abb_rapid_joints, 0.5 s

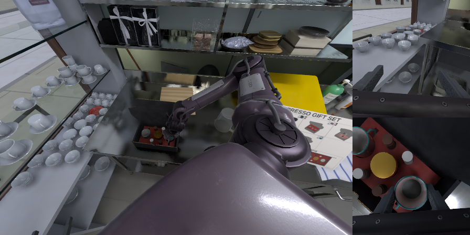R joints 85 64 -124 117 -41 -34 -45, 414 -271 922, 33 -3 -94, -7 -100 1, 59. L joints -40 57 -14 94 21 25 -135, 407 373 909, 90 -33 -29, -35 -94 -4, 110. Torso joints 873. Base. Head -42 52. Camera 110 -50 1577, 46 -41 -79, -67 -74 0
T_ROB_R: MoveAbsJ [84.8,64.5,-124.4,117.0,-40.7,-33.6,-45.2], vmax, fine, tool0;
T_ROB_R: g_MoveTo 59.4;
T_ROB_L: MoveAbsJ [-39.8,56.8,-13.6,93.6,20.8,24.6,-134.7], vmax, fine, tool0;
T_ROB_L: g_MoveTo 110.0;
Set_torso [873.2];
Set_base [0.0,0.0,0.0];
Set_head [-42.0,52.0];

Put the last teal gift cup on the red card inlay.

T_ROB_R: MoveAbsJ [83.0,63.4,-124.8,115.4,-38.3,-33.9,-46.3], vmax, fine, tool0;
T_ROB_R: g_MoveTo 49.5;
Set_base [0.1,-0.2,0.0];
Set_head [-41.9,52.0];
